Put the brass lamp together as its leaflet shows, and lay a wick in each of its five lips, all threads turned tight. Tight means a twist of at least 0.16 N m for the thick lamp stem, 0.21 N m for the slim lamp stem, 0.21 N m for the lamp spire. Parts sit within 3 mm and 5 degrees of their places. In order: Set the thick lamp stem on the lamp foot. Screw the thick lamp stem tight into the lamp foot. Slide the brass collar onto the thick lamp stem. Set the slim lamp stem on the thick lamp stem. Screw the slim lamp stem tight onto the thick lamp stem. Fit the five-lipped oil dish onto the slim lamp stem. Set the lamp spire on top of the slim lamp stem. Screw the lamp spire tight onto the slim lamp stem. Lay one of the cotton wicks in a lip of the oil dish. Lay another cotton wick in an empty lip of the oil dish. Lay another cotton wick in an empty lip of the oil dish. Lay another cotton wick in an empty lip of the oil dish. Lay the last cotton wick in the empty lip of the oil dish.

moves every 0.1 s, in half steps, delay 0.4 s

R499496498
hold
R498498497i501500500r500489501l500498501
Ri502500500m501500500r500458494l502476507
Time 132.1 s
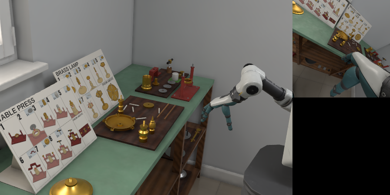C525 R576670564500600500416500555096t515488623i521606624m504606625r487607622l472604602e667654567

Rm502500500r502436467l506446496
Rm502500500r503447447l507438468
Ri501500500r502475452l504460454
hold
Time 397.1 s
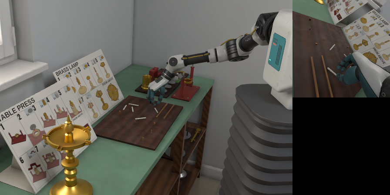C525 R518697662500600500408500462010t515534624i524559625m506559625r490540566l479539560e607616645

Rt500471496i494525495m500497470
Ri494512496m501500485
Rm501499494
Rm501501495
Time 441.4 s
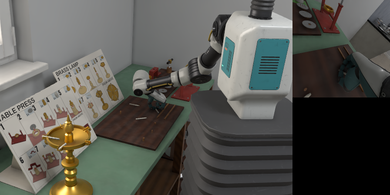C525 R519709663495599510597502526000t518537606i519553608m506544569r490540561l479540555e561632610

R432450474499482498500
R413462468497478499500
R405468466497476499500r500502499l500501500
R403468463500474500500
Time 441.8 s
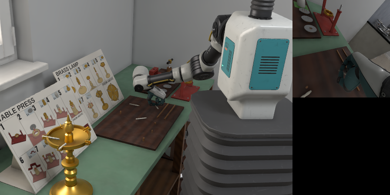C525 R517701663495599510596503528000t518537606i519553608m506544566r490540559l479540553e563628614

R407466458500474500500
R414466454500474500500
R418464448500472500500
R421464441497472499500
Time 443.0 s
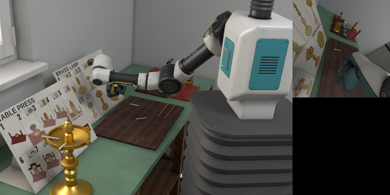C525 R464679633493600502566503575000t518537606i519553608m506544565r490543557l478542552e527634586

R485488478500492500500t500503499i501495497m500501500
R496494493
hold
hold
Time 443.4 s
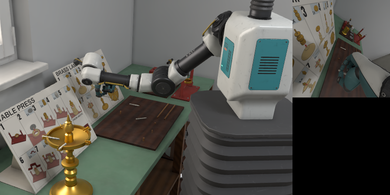C525 R453673620494600500553503585000t518537606i519553608m506544565r490543557l478542552e520632576

B499500501
R503496498 B495498507
B487494519
B478490532
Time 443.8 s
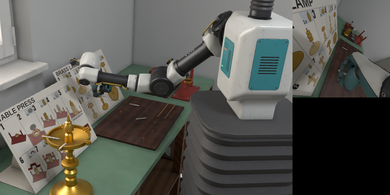C525 R451672617494600500550503587000t518537606i519553608m506545564r490543557l478542552e518632574

B470487544
B463483554
B458480562
B455478567
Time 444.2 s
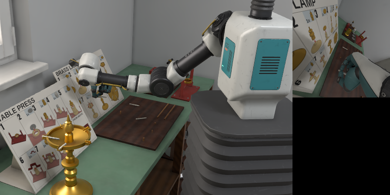C525 R449672615494600500547503588000t518537606i519553608m506545564r490543557l478542552e520632574

B454478568
B454478569
B457479565
B462482557
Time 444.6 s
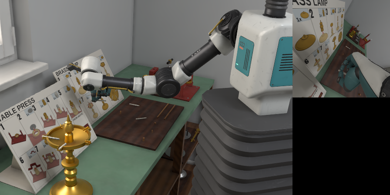C525 R450672602494600499533503595000t518537606i519553608m506545564r490543557l478542552e525632573

B467485550
B474488538
B482492526
B492496513
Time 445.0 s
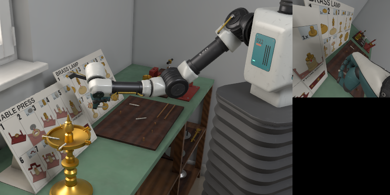C525 R452672586495600498512503599000t518537606i519553608m506545564r490543557l478542552e531632572

hold
hold
hold
hold
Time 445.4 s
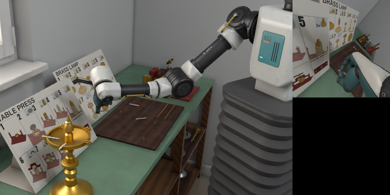C525 R455672577495600497500503600000t518537606i519553608m506545564r490543557l478542552e535632572

hold
hold
hold
hold
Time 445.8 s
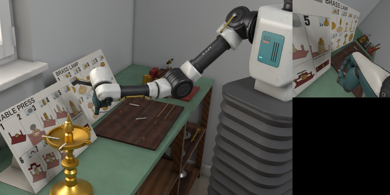C525 R454672576495600497499503600000t518537606i519553608m506545564r490543557l478542552e534632572

hold
hold
R502488483500494500500
R500480463500488500500
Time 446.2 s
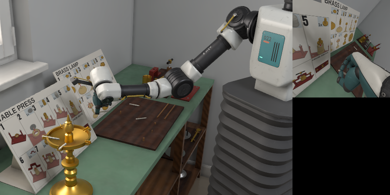C525 R454672576495600497500503600000t518537606i519553608m506545564r490543557l478542552e535632573

R498474444500482500500
R496468431499478498500
R494464421499476498500
R495460413502474499500
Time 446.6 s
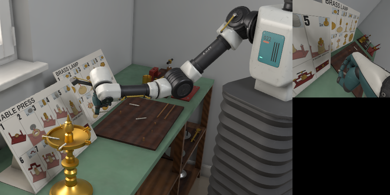C525 R454672575495600497498503600000t518537606i519553608m506545564r490543557l478542552e535632572

R495458409502470499500
R495458409499470498500
R495458409499470498500
R495460409499470498500
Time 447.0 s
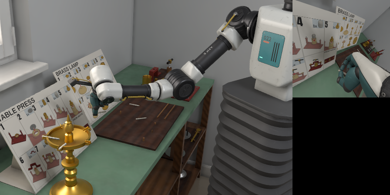C525 R452666561497600496483504598000t518537606i519553608m506545564r490543557l478542552e534629563

R495460409500472500500
R493458410500472500500
R495458409499470498500
R495458409499470498500
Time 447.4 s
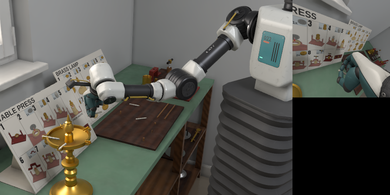C525 R451659543499600496464504593000t518537606i519553608m506545564r490543557l478542552e534623550

R496468415502472499500
R496482424500476500500
R498508451500486500500
R501528477500492500500
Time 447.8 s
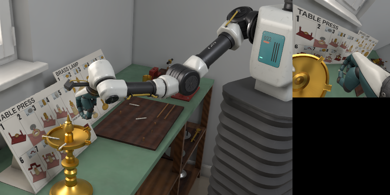C525 R449649521501600496442504582000t518537606i519553608m506545564r490543557l478542552e534614539

R502530495
R503518501
R503506501
hold
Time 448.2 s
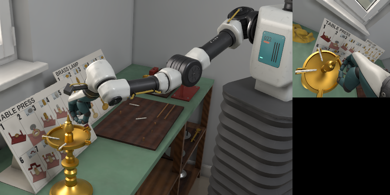C525 R448647506503600497430504571000t518537606i519553608m506545564r490543557l478542552e533602531

R504496500
hold
hold
R504502503498500501500
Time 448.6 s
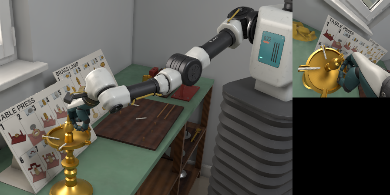C525 R447652505503600497429504570000t518537606i519553608m506545564r490543557l478542552e533602531

R504506503497500502500
R504510503
R503508501499500503500
R504508500
R504504500
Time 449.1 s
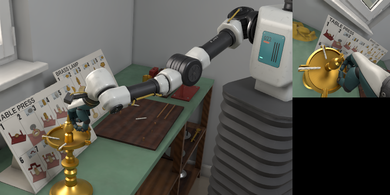C525 R447652505503600497428504570000t518537606i519553608m506545564r490543557l478542552e534603531

R504502500
hold
hold
hold
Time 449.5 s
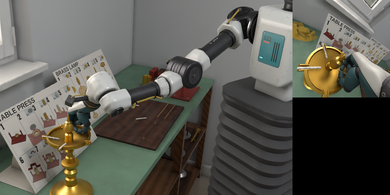C525 R447655505502600496428504570000t518537606i519553608m506545564r490543557l478542552e534605532

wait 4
Rt500501500i501497498
Rt499500500i500499500
Rt500498500i500502500
Rt500496501i499504500
hold
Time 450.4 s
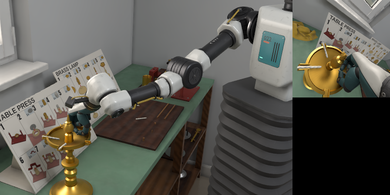C525 R447656505502600496428504570000t518537606i519553608m506545564r490543557l478542552e534605532

Rt500499500i499505500m500499503r500499502l500499502
Rt500502499m500498504r500498504l500498503
Rt500502499i500502500m500500503r500497504l500499502
Rm500498504r500497504l501498503
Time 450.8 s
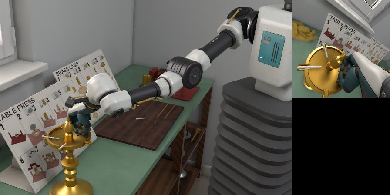C525 R447656505502600496428504570000t517535607i519555608m506545565r490543557l478542552e534605532

Rm500499504r500499503l501499503
hold
Rm500500502r500500502
R505484502m500501502r500500502l500500502
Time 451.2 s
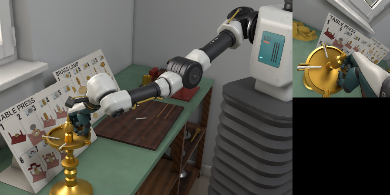C525 R447656505502600496428504570001t517535606i518559608m506544568r490540561l478540555e534605532

R505464502
R506452510500502500500m500501502r500501501
R510450531500506500500r500501501
R517470559500510500500
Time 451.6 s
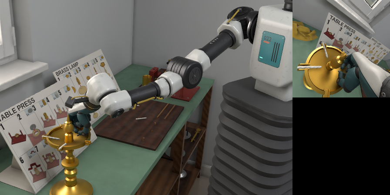C525 R447656505502600496428504570000t517535606i518559608m506542572r490539564l479539558e534605532

R521500582500516500500
R524520596500518500500
R525526598499518503500
R525528598499518503500
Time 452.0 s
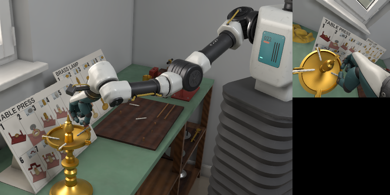C525 R449647510501600495430504572001t517535606i518559608m506543574r490540566l478539559e535608533

R525526598500518500500
R526526600500520500500
R525526598501520502500
R524526596501518502500
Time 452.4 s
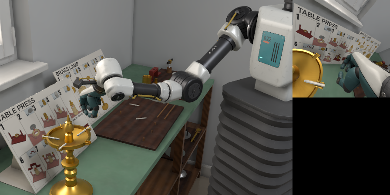C525 R453652530499600494440504580001t517535606i518559608m506543574r490540566l478539559e538623544

R525528598500518500500
R525528598500518500500
R525526598501518502500
R525524598501520502500
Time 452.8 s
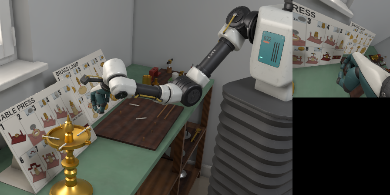C525 R458658552498600494452504588001t517535606i518559608m506543574r490540566l478539559e541634559

R524526596501520502500
R525526598501518502500
R527526597500518500500
R524526596500518500500
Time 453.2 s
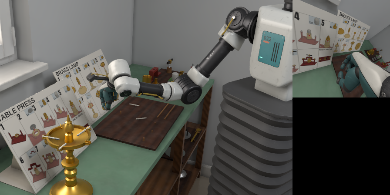C525 R463665573496600495465504593001t517535606i518559608m506543574r490540566l478539559e545640578

R524526596501518502500
R524526596501518502500
R524524596501518502500
R524526599501520502500
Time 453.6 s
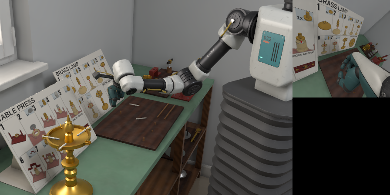C525 R468671595495600495478504598001t517535606i518559608m506543574r490540566l478539559e548641600

R524526599501520502500
R524526596500518500500
R523524595500518500500
R524526596501518502500
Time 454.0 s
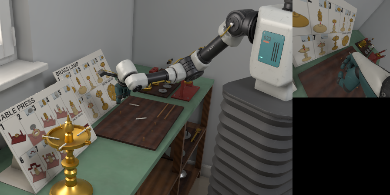C525 R473678616492600497492503600001t517535606i518559608m506543574r490540566l478539559e553633622

R524526596501518502500
R523524597501518502500
R523524597501518502500
R523526595501518502500
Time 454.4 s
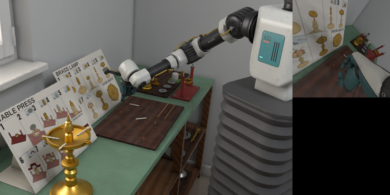C525 R477684638491600498506503600001t517535606i518559608m506543574r490540566l478539559e555619640

R522524588501518502500
R519528574503516501500
R515536551502510499500
R510538526500506500500
